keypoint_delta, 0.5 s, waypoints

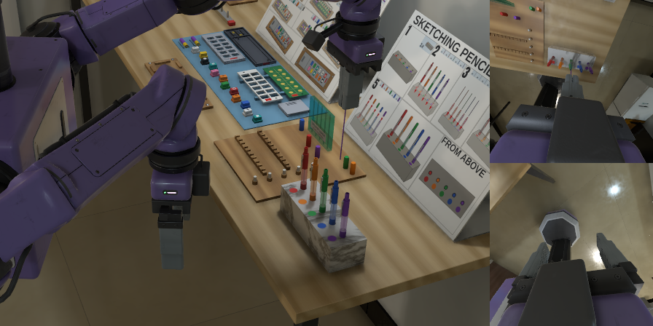R -80 707 866, 0 100 0, -2 0 -100, 94. L 187 675 1189, 0 100 0, 39 0 -92, 1. Base. Camera 953, 1 56 83, 100 -2 0

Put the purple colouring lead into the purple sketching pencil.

R500500500500499500500500500 L504493417499500504502500495 B500500500
